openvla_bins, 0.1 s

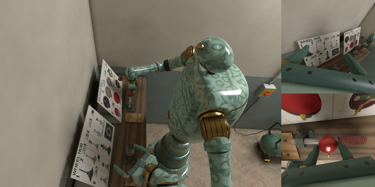R -79 -16 1427, -8 65 76, -18 -75 63, 56. L -57 265 745, -71 -20 68, 66 -55 52, 110. Base. Camera 1177, 8 -64 -76

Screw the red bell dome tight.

128 128 128 124 158 162 111 128 128 128 128 128 128 255 128 128 128
